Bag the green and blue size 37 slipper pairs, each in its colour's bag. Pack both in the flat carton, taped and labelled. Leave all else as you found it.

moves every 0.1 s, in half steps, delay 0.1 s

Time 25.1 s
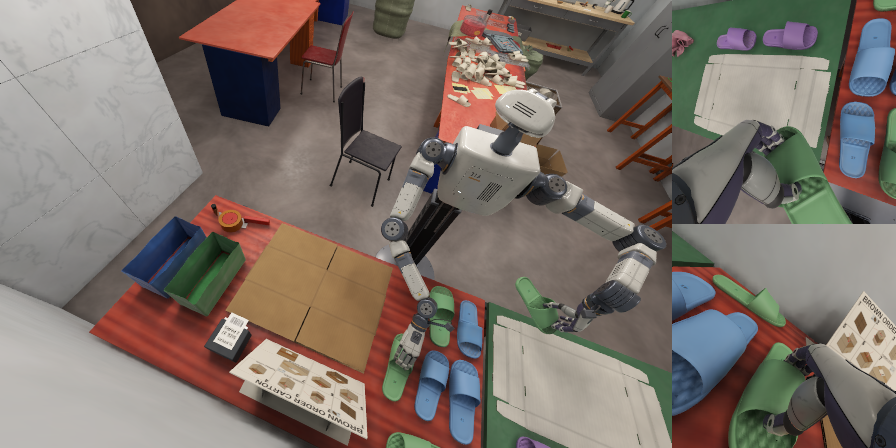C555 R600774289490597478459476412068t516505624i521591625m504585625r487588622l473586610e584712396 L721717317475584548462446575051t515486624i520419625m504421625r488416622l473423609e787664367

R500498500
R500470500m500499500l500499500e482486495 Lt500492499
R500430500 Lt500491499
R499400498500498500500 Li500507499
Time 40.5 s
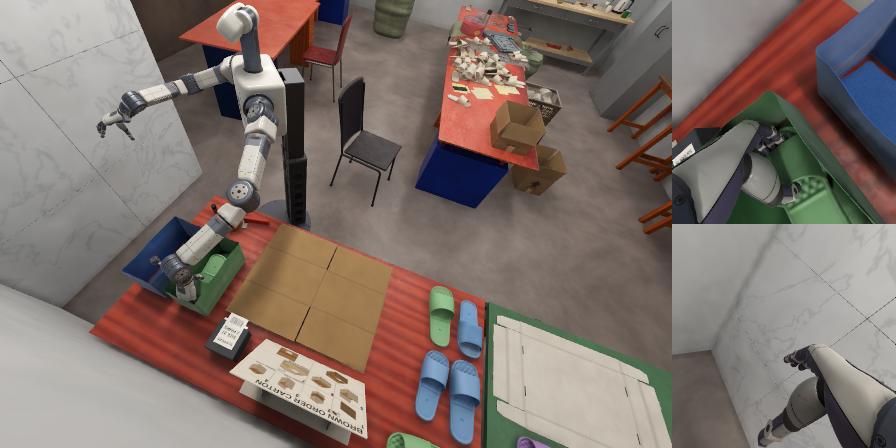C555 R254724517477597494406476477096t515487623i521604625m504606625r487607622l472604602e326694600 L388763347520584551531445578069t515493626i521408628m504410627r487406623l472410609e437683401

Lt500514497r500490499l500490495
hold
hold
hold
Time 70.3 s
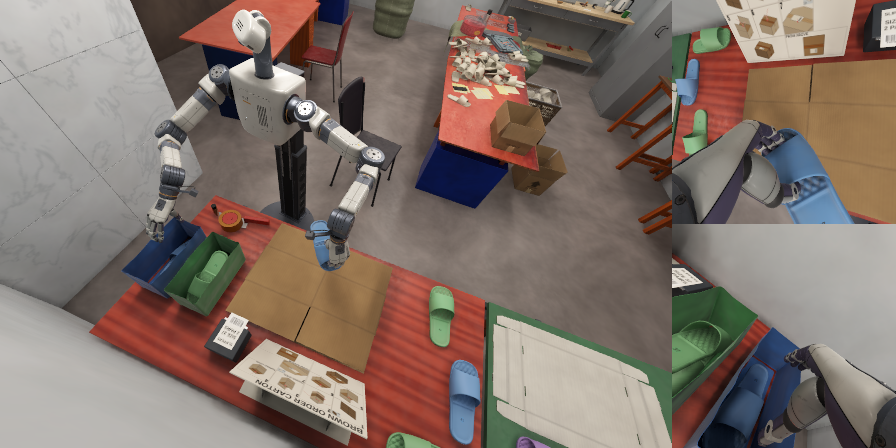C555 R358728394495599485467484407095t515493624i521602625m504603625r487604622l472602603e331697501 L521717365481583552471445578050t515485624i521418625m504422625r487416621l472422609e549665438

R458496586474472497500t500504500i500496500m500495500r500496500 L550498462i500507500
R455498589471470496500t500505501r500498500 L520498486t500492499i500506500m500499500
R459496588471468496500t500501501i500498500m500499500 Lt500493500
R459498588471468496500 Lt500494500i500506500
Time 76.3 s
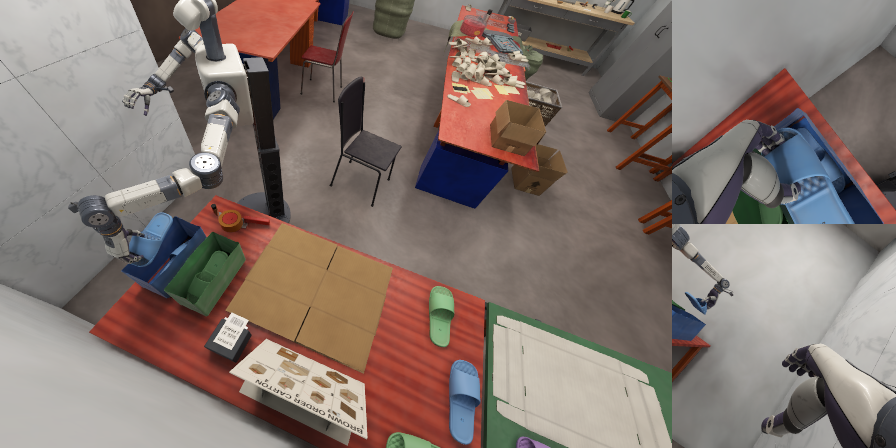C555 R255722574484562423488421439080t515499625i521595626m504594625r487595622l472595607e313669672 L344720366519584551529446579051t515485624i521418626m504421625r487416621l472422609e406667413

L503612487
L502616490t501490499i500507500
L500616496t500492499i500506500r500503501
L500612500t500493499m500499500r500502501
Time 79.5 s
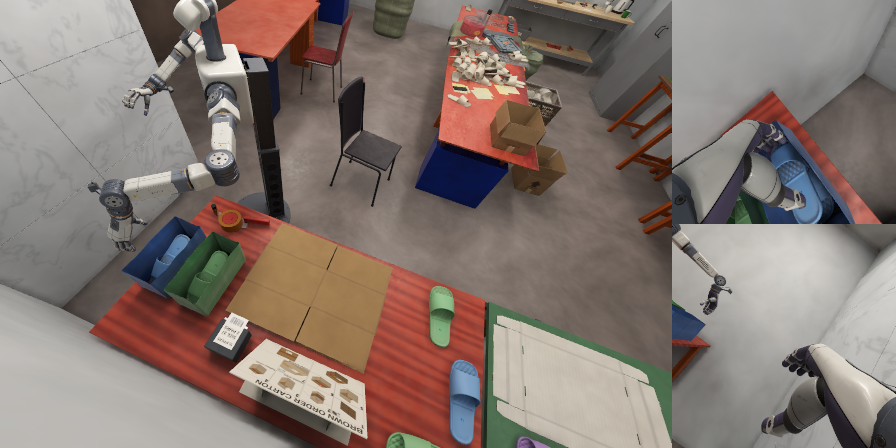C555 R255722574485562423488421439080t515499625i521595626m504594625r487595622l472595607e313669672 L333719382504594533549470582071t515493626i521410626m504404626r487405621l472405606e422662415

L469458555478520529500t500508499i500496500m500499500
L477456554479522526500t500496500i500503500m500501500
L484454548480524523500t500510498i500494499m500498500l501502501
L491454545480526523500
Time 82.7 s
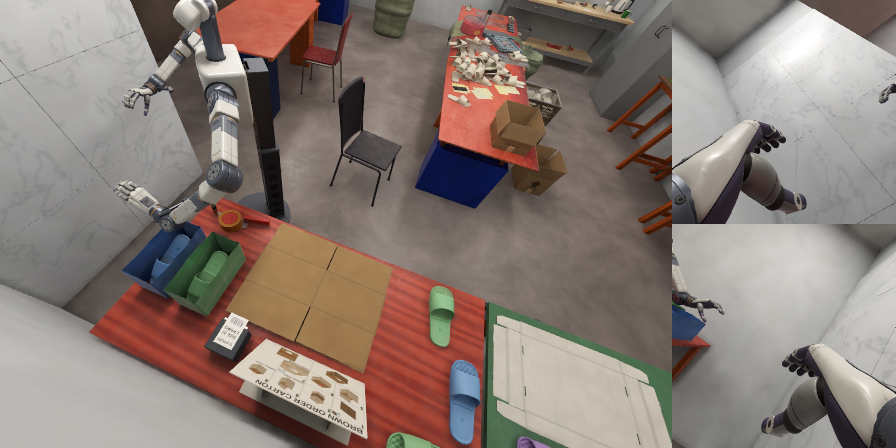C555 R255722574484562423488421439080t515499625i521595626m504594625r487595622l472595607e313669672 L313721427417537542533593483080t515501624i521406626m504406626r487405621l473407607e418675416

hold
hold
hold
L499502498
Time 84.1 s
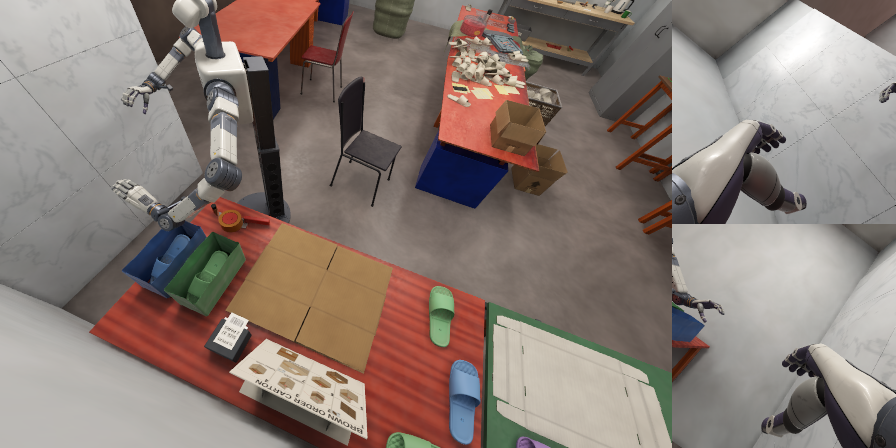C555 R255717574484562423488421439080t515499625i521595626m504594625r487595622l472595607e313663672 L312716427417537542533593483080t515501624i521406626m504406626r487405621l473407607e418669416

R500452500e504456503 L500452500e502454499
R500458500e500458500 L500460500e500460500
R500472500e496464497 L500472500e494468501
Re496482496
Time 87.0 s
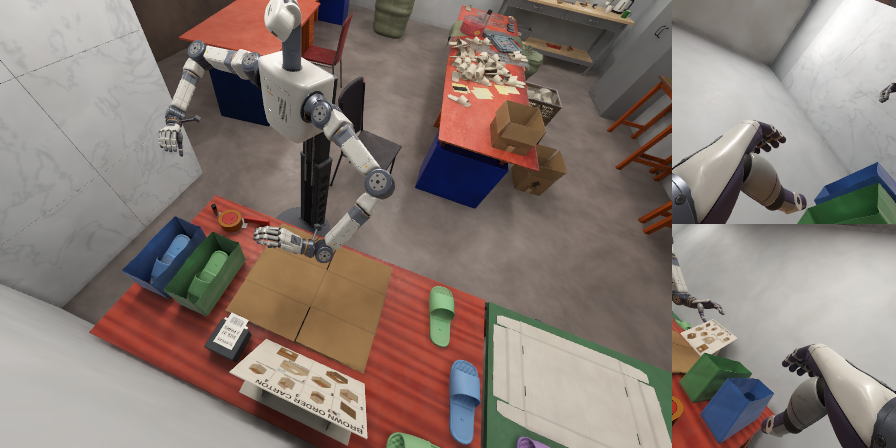C555 R352707473522562424517421441080t515499625i521595626m504594625r487595622l472595607e361654583 L470706368407537500537593500080t515501624i521406626m504406626r487405621l473407607e575660407

B475568551
B479567550
B483563546
B485560544
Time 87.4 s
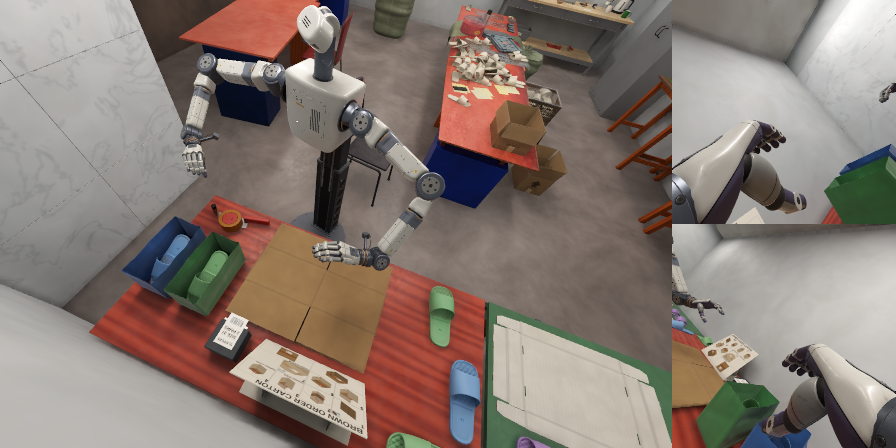C555 R388707444532562428525421444080t515499625i521595626m504594625r487595622l472595607e380654554 L520706357408537486537593505080t515501624i521406626m504406626r487405621l473407607e617660410

L497500499 B488555540
B491551538
B494546533
B496539529
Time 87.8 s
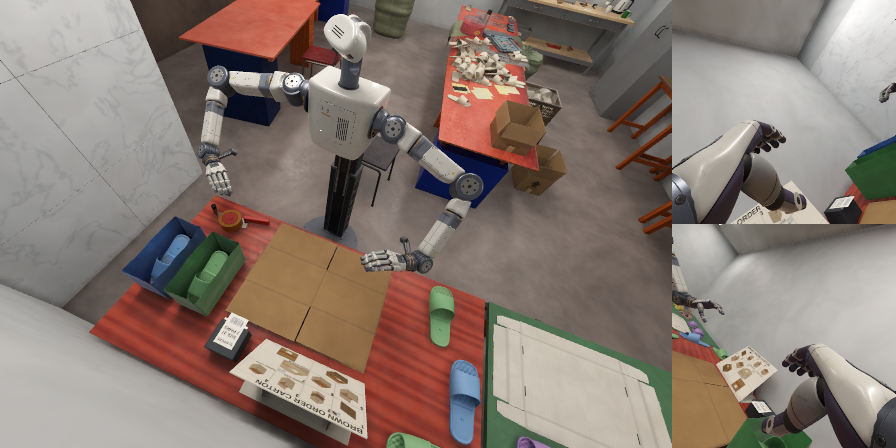C555 R418707422540562432532421447080t515499625i521595626m504594625r487595622l472595607e397654531 L559706351410537476536593510080t515501624i521406626m504406626r487405621l473407607e647660414

B497533525
B498527521
B499521515
B499515510
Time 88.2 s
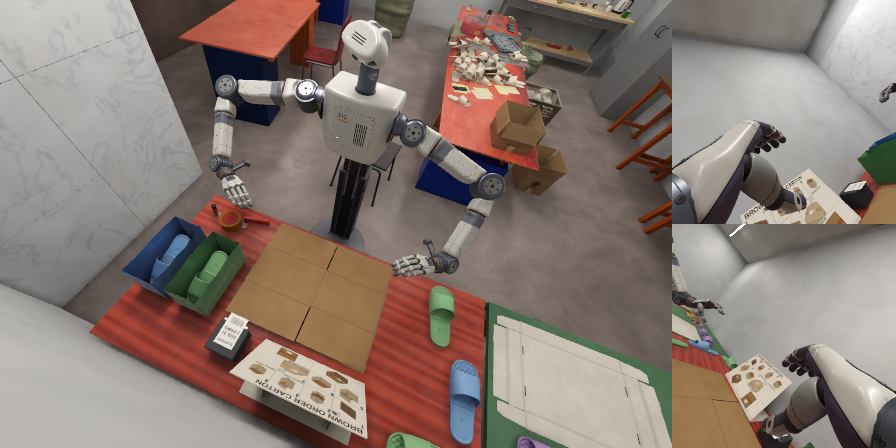C555 R436707409544562435535421449080t515499625i521595626m504594625r487595622l472595607e406654518 L582706348412537470535593512080t515501624i521406626m504406626r487405621l473407607e664660416

B499507505
hold
hold
hold
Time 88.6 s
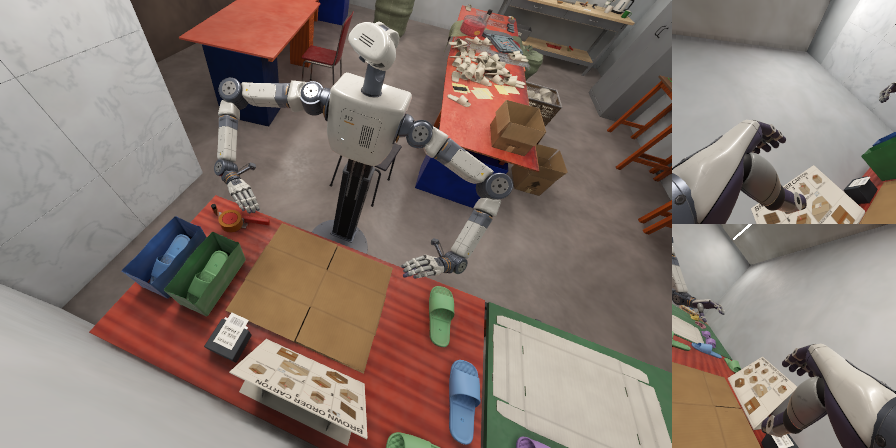C555 R440707407545562436536421450080t515499625i521595626m504594625r487595622l472595607e408654516 L586706348413537469535593512080t515501624i521406626m504406626r487405621l473407607e666660417

hold
hold
hold
hold
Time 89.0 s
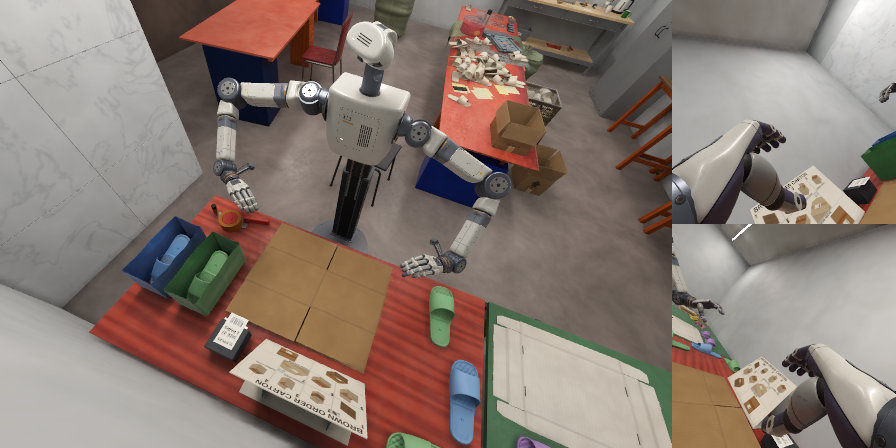C555 R440707407545562436536421450080t515499625i521595626m504594625r487595622l472595607e408654516 L586706348413537469535593512080t515501624i521406626m504406626r487405621l473407607e666660417

hold
L498506501501500497500
L497536499502504486500
R502506499501500502500 L497568499505508473500
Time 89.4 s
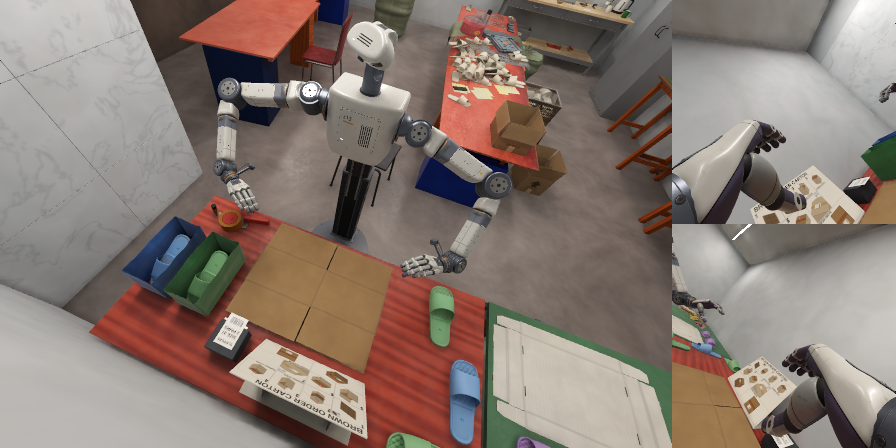C555 R439707407545562436536421450080t515499625i521595626m504594625r487595622l472595607e408654516 L586707348413539469537592513080t515501624i521406626m504406626r487405621l473407607e666660417

R508540494508496507500 L495588498508512467500
R512582488517494512500 L495592498509512464500
R514606484521492516500 L493594499508512462500
R514612484522492518500 L495594498508512462500
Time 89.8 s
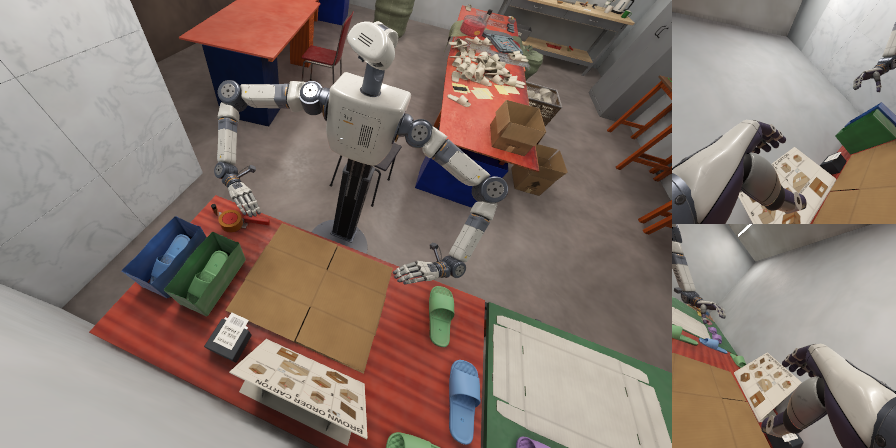C555 R441718406544568442541427445080t515499625i521595626m504594625r487595622l472595607e408658510 L585725348422559478557581513080t515501624i521406626m504406626r487405621l473407607e662665413

R517608485523492520500 L493592499506512463500
R517608485523492520500 L493594499506512463500
R517608485522492518500 L493594499508510462500
R515610486522492518500e514530428 L493594499508510462500
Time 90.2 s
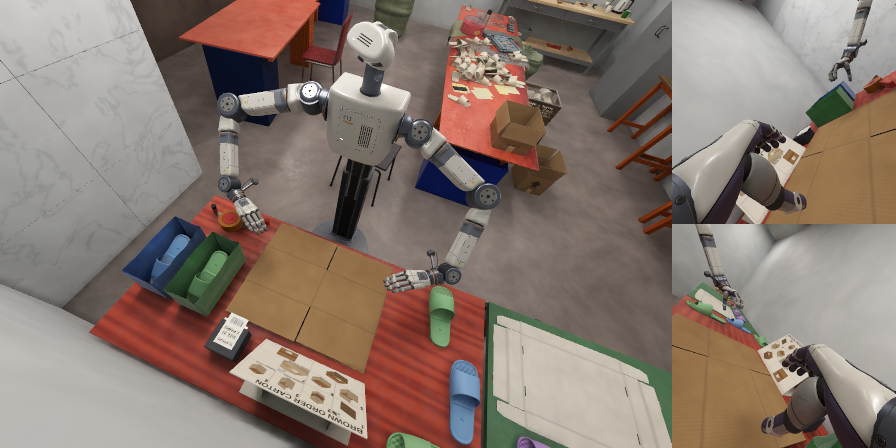C555 R444740403537582455553442438080t515499625i521595626m504594625r487595622l472595607e409665499 L584744348438577487576564511080t515501624i521406626m504406626r487405621l473407607e656670408

R515608486521492519500 L493592499506512463500
R516606483521492519500 L491594500507512465500
R513600487516494514500 L494588501506508472500
R511584490512496510500 L494578501505504482500e453532477
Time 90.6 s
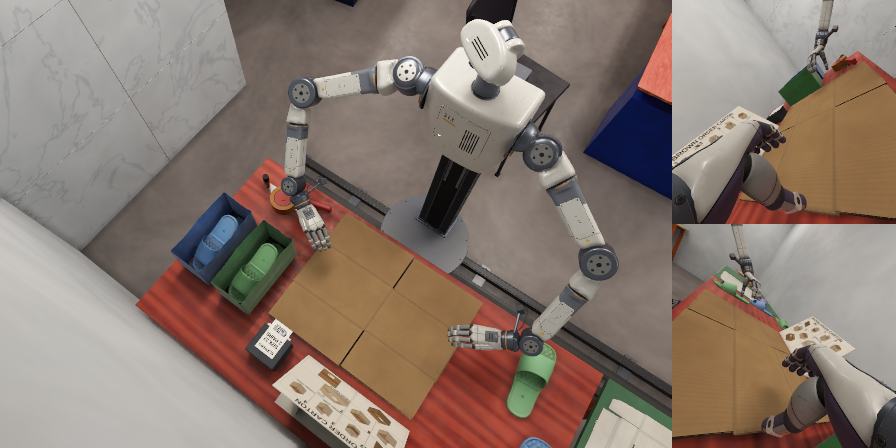C566 R484904412520591463544458420080t515499625i521595626m504594625r487595622l472595607e473814501 L603906326458590507589543485080t515501624i521406626m504406626r487405621l473407607e678818362

R509572495 L494568505498502491500
R512556492 L489554509
R516536488 L485534513
R521514484 L481514514
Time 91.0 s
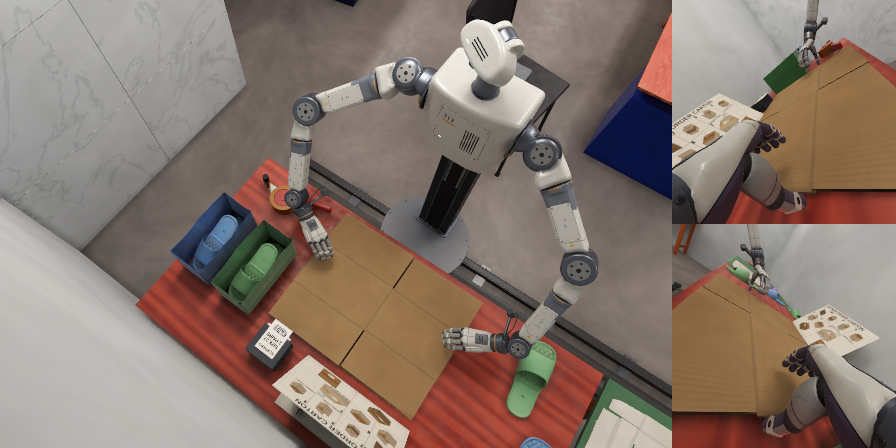C566 R486918410519593467546462419080t515499625i521595626m504594625r487595622l472595607e477822495 L602918327463593507591538483080t515501624i521406626m504406626r487405621l473407607e671824362

R516502488 L485502510
R510500499t500502500 L495500510
R520498520500496500500 L511500525500504500500
R534498542500494500500t502505501 L529500546500508500500t502496501
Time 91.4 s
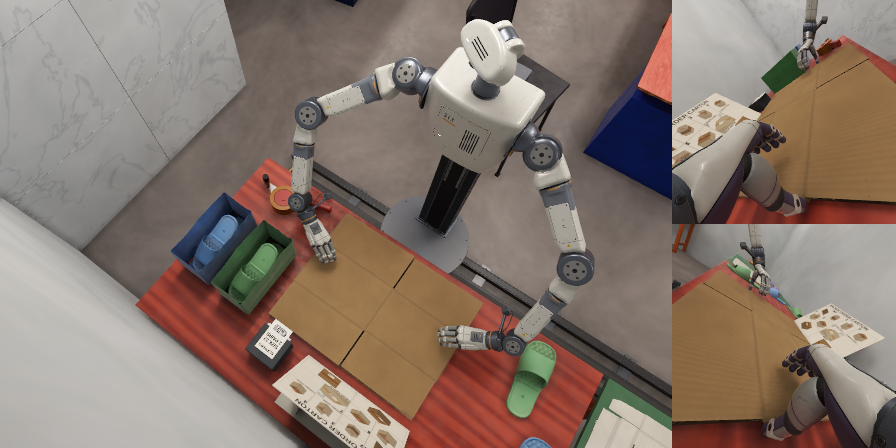C566 R489919409518593468546463419084t513496624i521595626m504594625r487595622l472595607e477822495 L600919329463593506591537483083t513504624i521406626m504406626r487405621l473407607e672824362

R544500557499492498500t504505501 L540500561501510502500t504495501
R547498560499492498500t504506501 L542500564501508502500
R546498558499490498500t505506501 L541500562501508502500t505495501
R546500556502490499500 L540500561503508500500t505494501
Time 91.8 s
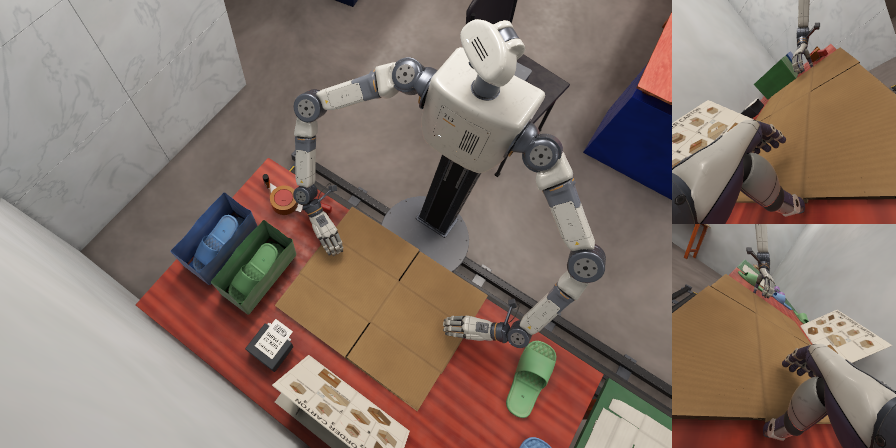C566 R497918420520593468550463422083t513497624i521595626m504594625r487595622l472595607e476820504 L608919340464593508590537477083t513503624i521406626m504406626r487405621l473407607e681821365

R544500554500490497500t505507501 L538500559503508500500t505494501
R546500558500492497500 L538500562501508502500t505493501
R547498560499492498500e499490535 L540500564501508502500t506493501
R548498559499490498500t505507501 L540500564501508502500t506492501
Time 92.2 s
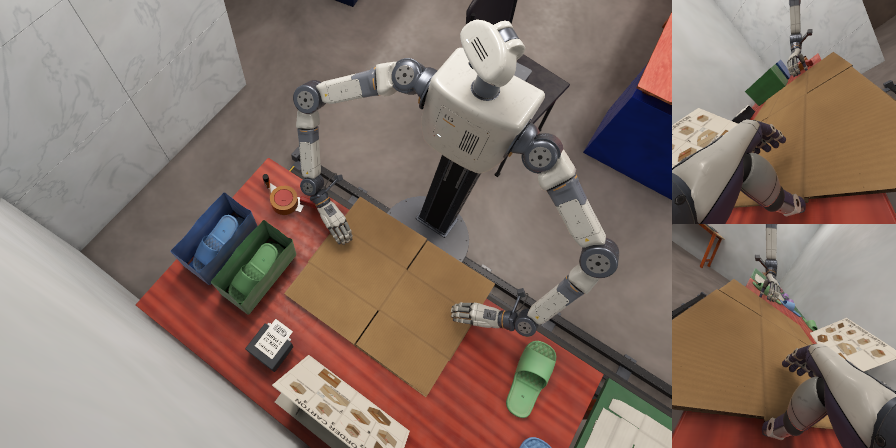C566 R504919431522593470555463425082t514498624i521595626m504594625r487595622l472595607e476819512 L616919352465593510589537472082t513503624i521406626m504406626r487405621l473407607e689817368

R547498557499490498500 L540500564503510500500t506492501
R546500556500490497500t504508501 L538500562501510502500
R547500557502492499500t503509501 L540500564501508502500t505491501
R547498557500490497500 L540500564501508502500t504491501
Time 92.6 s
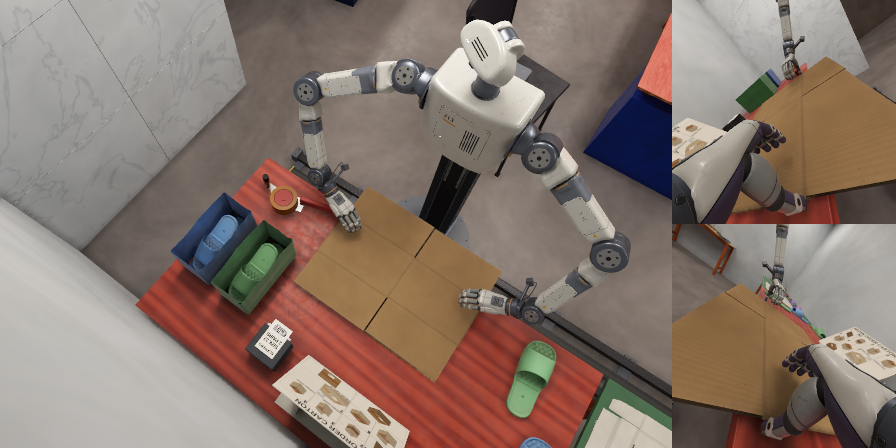C566 R513919442524593471560463429082t516497624i521595626m504594625r487595622l472595607e476817518 L624919364466593513587537466082t516503624i521406626m504406626r487405621l473407607e695814371

R547498557499490498500t503510501 L538500562503508500500
R544498554499490498500 L536500559504508502500t503490501
R532498533 L523500541
R517498514t502510501 L507500520501502502500t503490501
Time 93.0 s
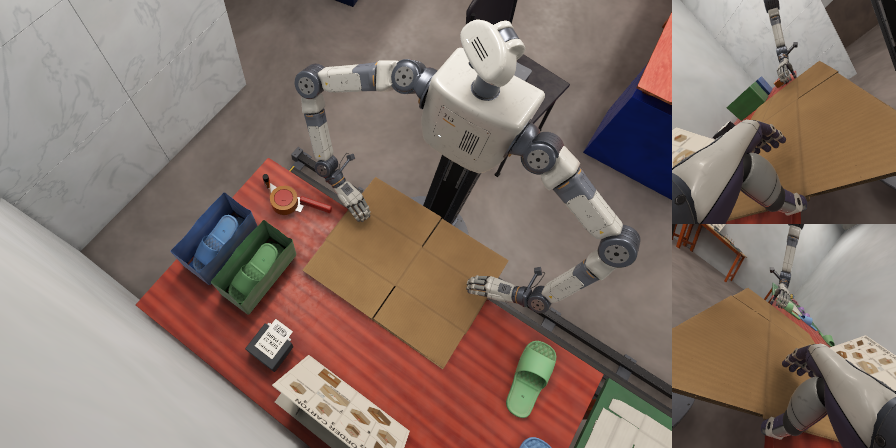C566 R521919454525593473564463433082t516498624i521595626m504594625r487595622l472595607e477816524 L632919375467593515585537462082t516502624i521406626m504406626r487405621l473407607e699811374

hold
Rt501511501
Lt502490501
R494500502496500495500 L506502495502500506500
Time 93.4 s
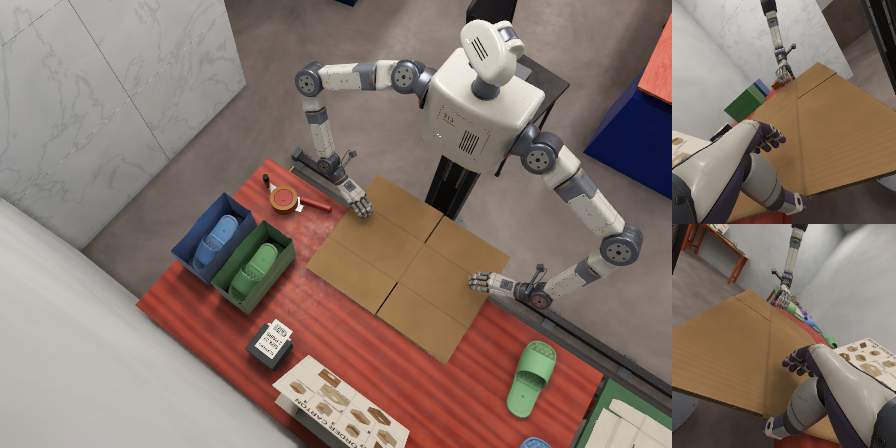C566 R522919455525593473564463433082t516498624i521595626m504594625r487595622l472595607e478815524 L632919376467593515585536462081t516502624i521406626m504406626r487405621l473407607e699811374

R479504516493500492500t501512501 L522506483505500509500t502489501e492508497
R470512521485500486500 L531512478509500516500
R476522518479500479500t500506501 L525520480514500528500t501495501
R486528512474500473500t499495500 L518526490516500537500t498505500
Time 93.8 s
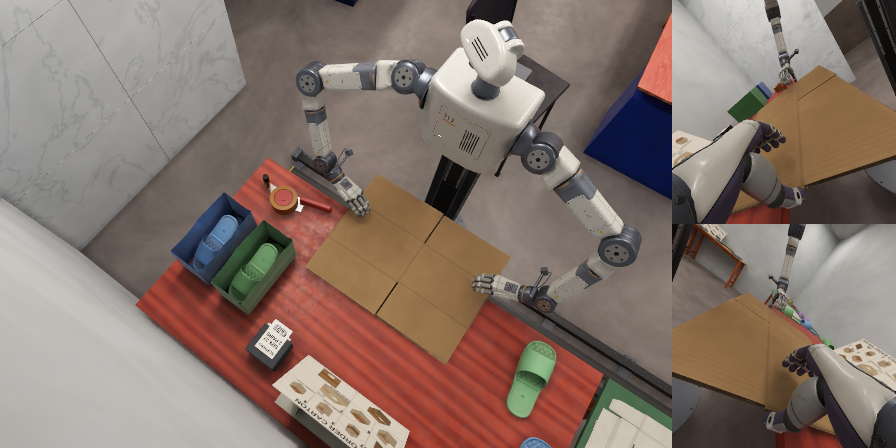C566 R518920457531589467562455436071t517509625i521595626m504594625r487595622l472595607e479819525 L636920374460590519582544463071t518492625i521406626m504406626r487405621l473407607e696816374

R492530509469500471500t498491500 L510528494517498538500t497509500
R504520499471502472500t498482498i500509499m500510500r500509500l500508496 L498518504517500535500t498518498i500491499m500490499r500490500l500492497
R525506483475502477500t499483498i500510499m500512500l500509495 L475504520515500532500t499516498i500489499m500488500r500491500l500491496
R539484474477500477500r500508500 L463484527513500531500l499491496
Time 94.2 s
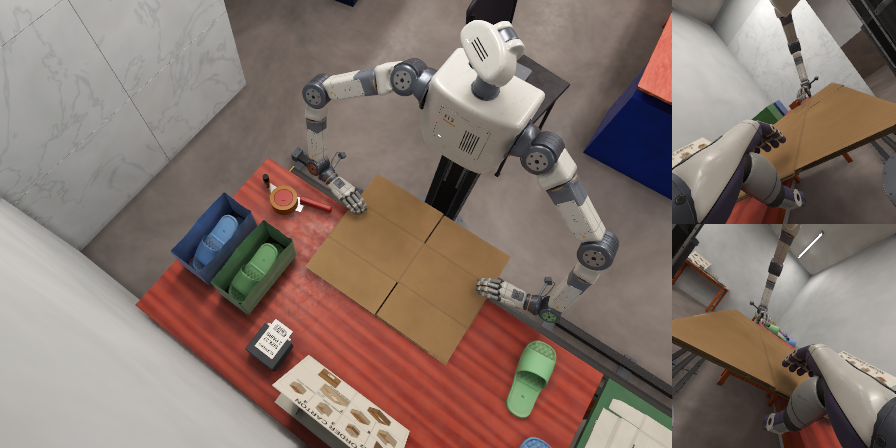C566 R518924457547574451551432447088t515496625i521600625m504599626r487600622l472599605e485832520 L637924374439574528567567470089t515504625i521401625m504401625r487400622l473402606e688832377

R537468476476500479500i500503499r500505499 L466468527512500529500t500505499i500496499r500495500l499495497
R525454486475500477500l500500501 L479454518513500531500
R512442495475500474500 L492444509515500532500
R507434496478498472500t501505502i500503499r500501500l500500501e500500494 L492436507521500530500t501494503
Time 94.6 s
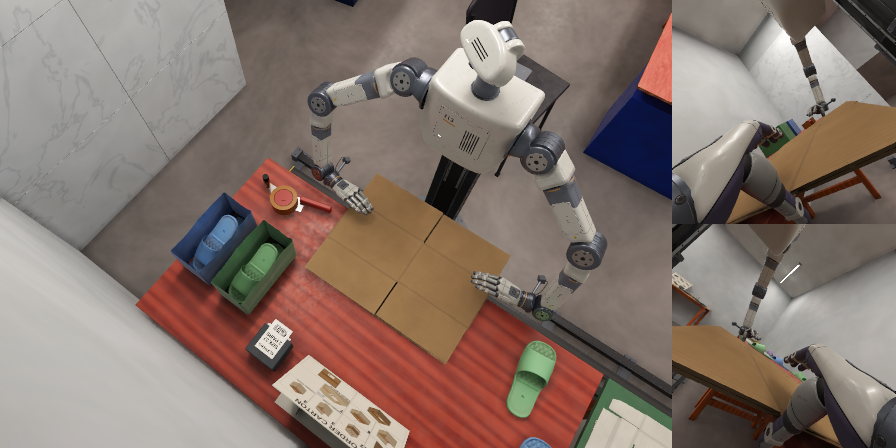C566 R524917454556557440539418459096t514483621i521602625m504606625r487606621l472605602e488836519 L631916378425557534552582476096t514518621i521394624m504394626r487393622l472396602e687835379

R505432490485498468500t501506503 L491432502527502525500t502492503l500501501
R508434482497498463500t502507503 L481434503536502517500t502491503
R512438477507496459500t502507502 L474440501539504508500t502492503l501500500
R508442472513494460500 L470442497544504502500t501494502
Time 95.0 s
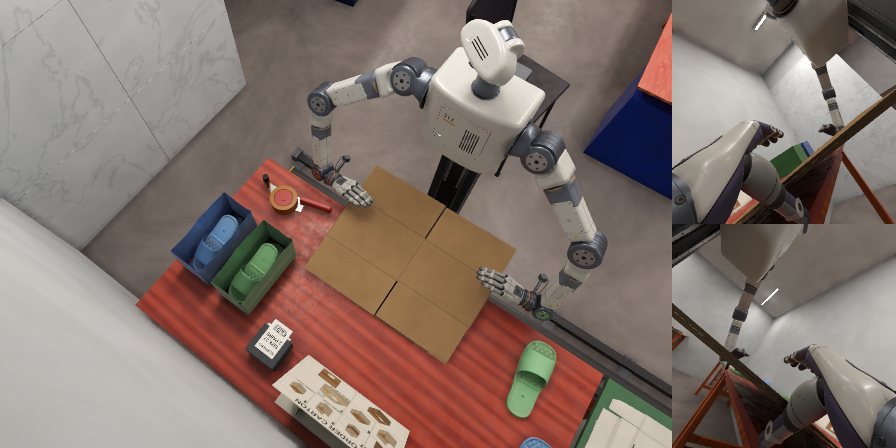C566 R525903452568539438521409465096t515487623i521604625m504606625r487607621l472604602e486834519 L629903378419539543540591492096t515513623i521394624m504394626r487393622l472396602e688833378

R507442462514494458500t502506502l500499501 L461442494544506499500
R498444443517496459500 L446444481546506497500t502493502l499499500
R471446430521496463500l500501500 L443446449540504494500
R452448417522496467500 L438448426537502491500t501499500e477488470
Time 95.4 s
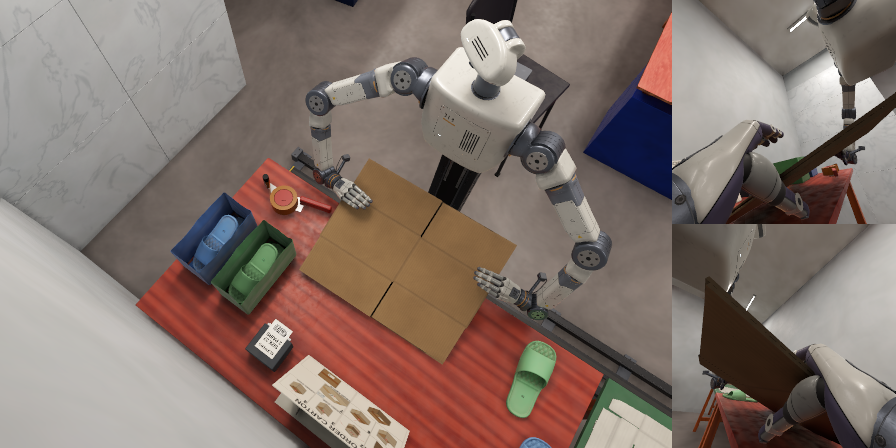C566 R524892445578526444498410456096t516492624i521604625m504606625r487607621l472603603e484832516 L622892375421526556542589517096t516508624i521394624m504394626r487393622l472396602e687830375

R445448407522496467500t500499500 L432450416537502491500t500501500
R448440413523498469500t499498500e478476466 L435440419539502490500
R452422430523500469500t499498499e473458487 L449424433538500488500t500502499
R464404449525502468500t499498499 L461404449536496487500t500501499
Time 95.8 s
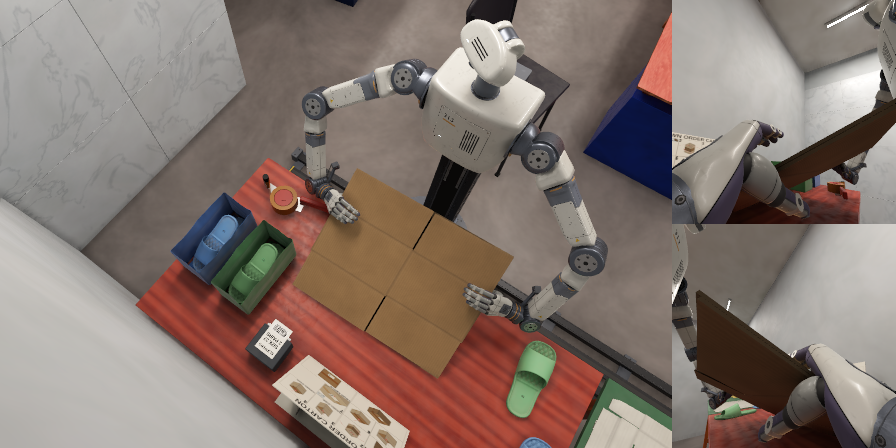C566 R514880428584516448480420443096t516490624i521604625m504606625r487607621l472604603e480827510 L610880360424516563548579538096t516510624i521394624m504394626r487393622l471396602e684825370

R474394461526504466500 L471392464538494486500t499502499
R480394467528504468500t500498500 L475392469538494486500
R480400465531502468500 L474400467538496483500
R473412457533502471500 L469414461537498478500
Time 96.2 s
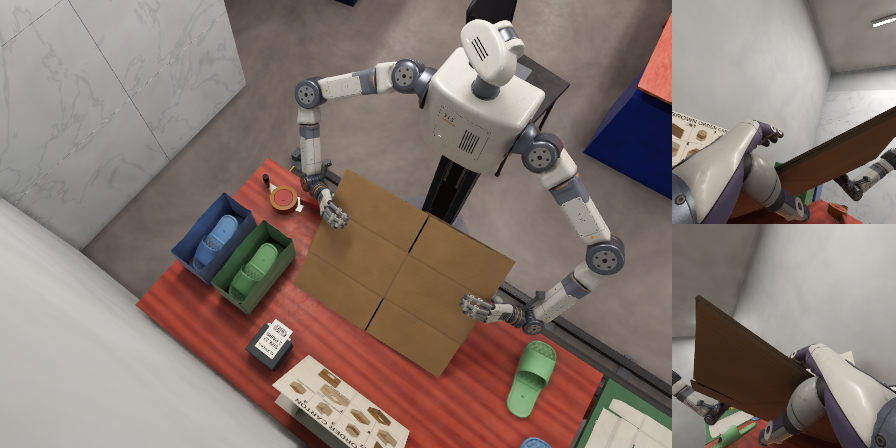C566 R508860420585507448463437431096t515488623i521604625m504606625r487607621l472604603e476816516 L605860352423507564553562557096t515512623i521394624m504394626r487393622l471396602e692812368

R468424451534500473500 L465426454536498477500
R461444443534500475500 L457444445533498477500t500499500
R455468433531500478500 L451466434528498478500t500498500
R449490423525500480500e487488448 L443488425525498480500t501498500
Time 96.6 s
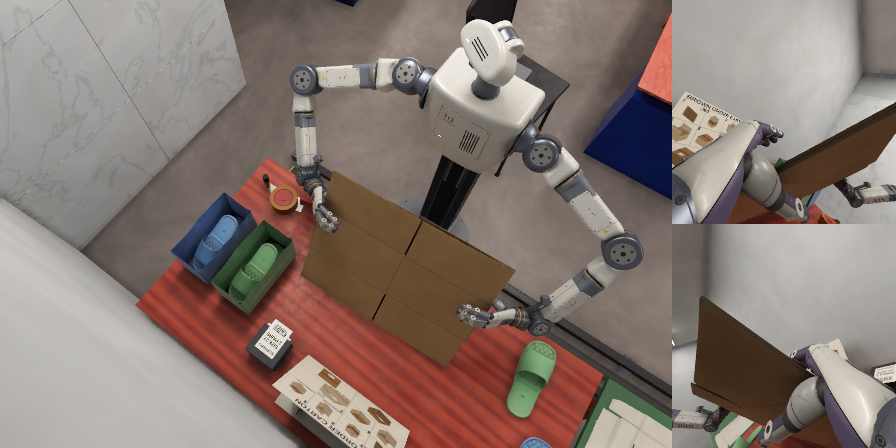C566 R501846410586503449454462420096t515487623i521604625m504606625r487607621l472604603e473808516 L598846342424503565561538570096t515512622i521394624m504394626r487393622l471396602e694805367

R443508417522500483500 L440506419521498484500t501497500
R442518412521500484500t500501500 L436516418519498486500t501496501e434520464
R442522412521500484500 L435520416518498484500
R444522414519500486500 L436520418518500484500
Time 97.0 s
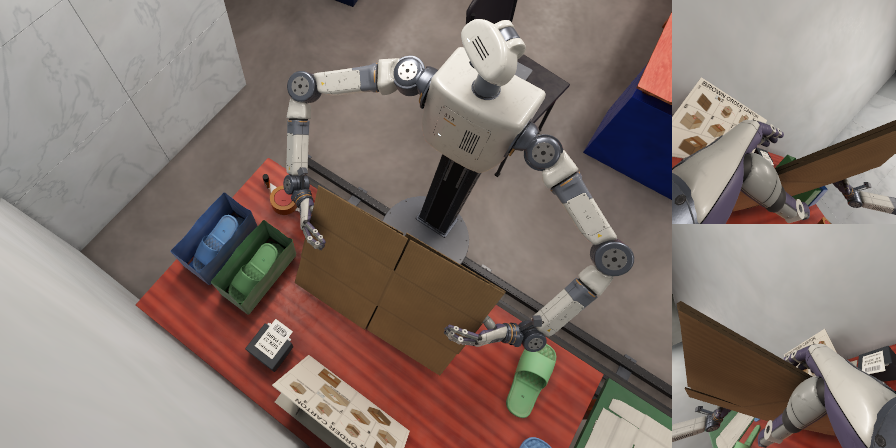C566 R490846395586502449451478416096t515487623i521604625m504606625r487607621l472604603e471808502 L587847326424501565563521574096t516509623i521394624m504394626r487393622l471396602e682809360

R445524415520500483500t500501500 L436520420518500484500
R459514429515500487500t500502500 L446512438514498488500
R483498456509500492500 L462498469508498493500t499499500
R507484481t501502500 L480486501
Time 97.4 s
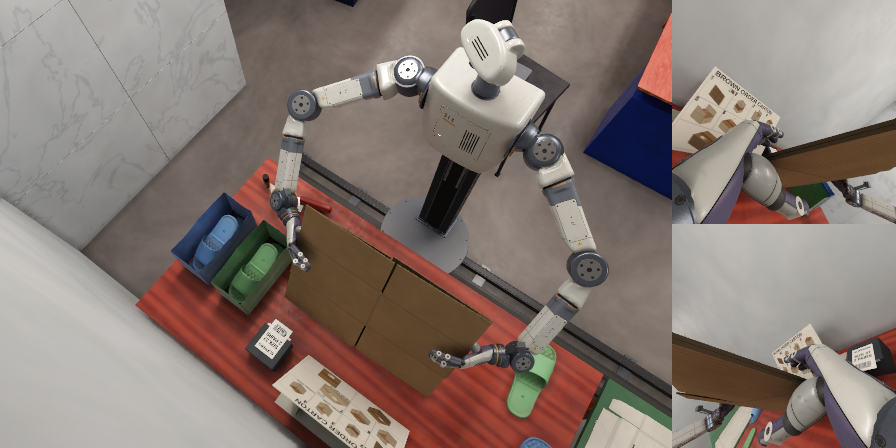C566 R480849380586501449450492414096t515489623i521604625m504606625r487607621l472604603e472808489 L576849312424500565565507576096t516507623i521394624m504394626r487393622l471395602e669811355

R520476493t501503501 L486476517
R520468493t501503501 L486468517l501500500
R518464493t500503501 L486464512
R515462493t499499500 L488462511t500502500
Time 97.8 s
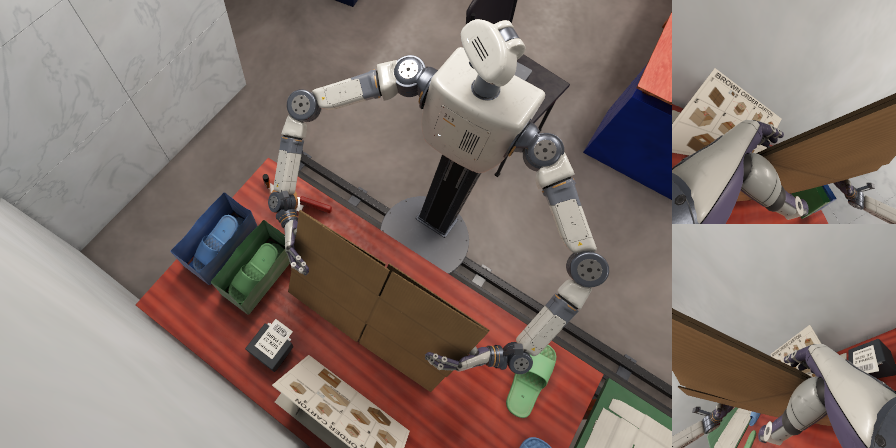C566 R481845379586502449449493414096t516492623i521604625m504606625r487607621l472604603e471806490 L574844312423501564564507577096t515507623i521394624m504394626r487393622l471395602e671808355

R516460494t499496500 L488460513t500504500
R520464493 L488466516t500504500
R526472490t500497500 L483476520t500503500
R529484488t500499500 L477488523t500502500
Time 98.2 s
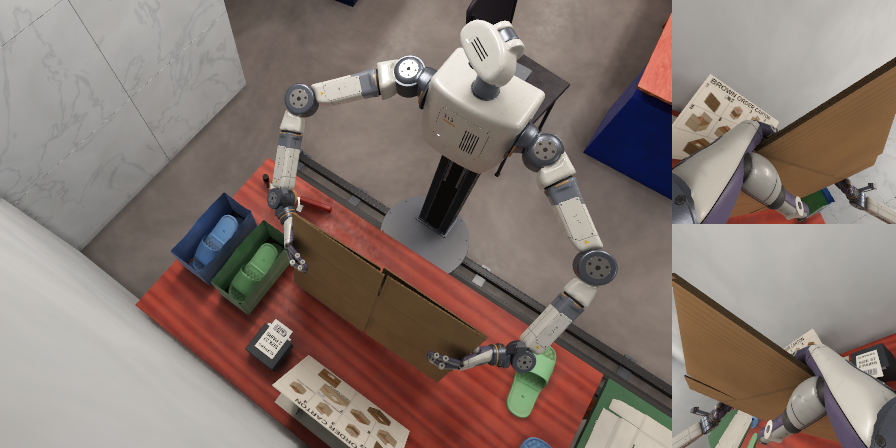C566 R481838378586502448448494415096t515488623i521604625m504606625r487607621l472604603e470802493 L574838312423502564564506577096t515511623i521394624m504394626r487393622l472396602e674805356

R532492482 L471494525
R538496480 L467496529
R543494479e503504479 L465498533
R537496484 L473498526
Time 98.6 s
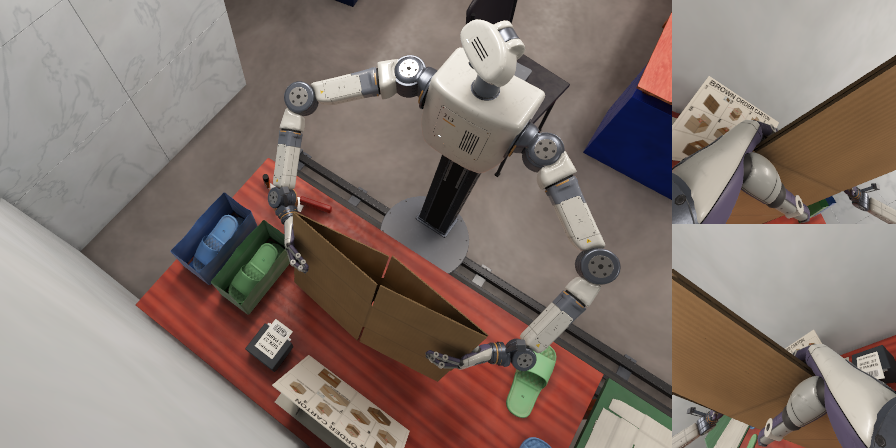C566 R484837376586502449449494414096t515488623i521604625m504606625r487607621l472604603e470802491 L571837314423502564564506577096t515512623i521394624m504394626r487393622l472396602e674805355

R516498494
hold
hold
hold
